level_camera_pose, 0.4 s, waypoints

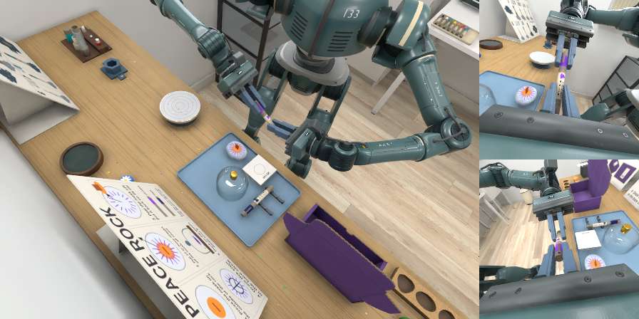R 114 596 527, 67 50 -54, -63 0 -78, 14. L 160 625 490, -75 26 60, 63 1 78, 12. Base. Camera 743, 9 86 51, 100 -10 0
R528649382567550446437500422014 L540656372425526560563501578012 B500500500

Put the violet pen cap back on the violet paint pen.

R528649382567550446437500422030 L540656372425526561563501578000
